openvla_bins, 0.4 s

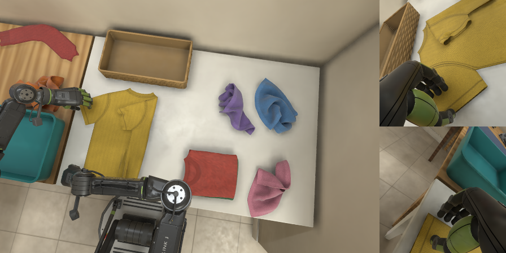R -433 215 845, 1 19 98, -99 -16 4, 32, tips 15 23 124, 21 70 125, 4 70 125, -12 70 122, -28 73 109. L -462 -84 904, 0 20 98, -97 22 -4, 32, tips 15 -23 124, 21 -70 125, 4 -70 125, -13 -71 122, -27 -73 109. Base. Camera 897, 0 -19 -98

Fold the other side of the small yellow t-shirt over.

126 130 136 128 128 128 85 128 128 128 128 128 128 128 128 128 128 128 128 128 128 128 129 129 136 128 128 128 85 128 128 128 128 128 128 128 128 128 128 128 128 128 128 128 128 128 128
